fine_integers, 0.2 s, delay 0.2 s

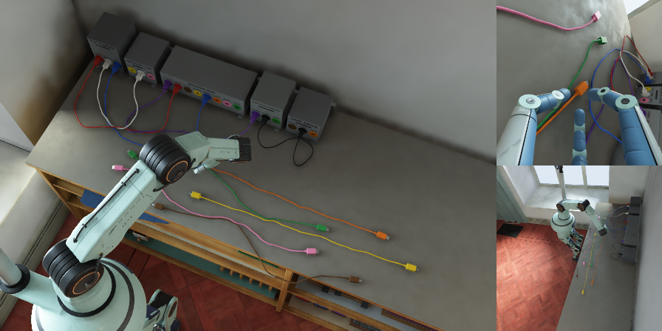R 501 -77 866, -1 74 -67, 86 35 37, 32, tips 0 -24 146, 20 11 146, -21 13 146. Base. Camera -202 -557 2512, 41 15 -90, 36 -93 0
50075,-7676,86560,-12620,-22196,-9750,3230,0,-2436,14638,2038,1147,14592,-2113,1282,14627,0,0,0

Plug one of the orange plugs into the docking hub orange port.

50608,-3984,85247,-12775,-22196,-9678,3202,0,-2417,14632,2016,1151,14603,-2052,1230,14640,-3,2,1
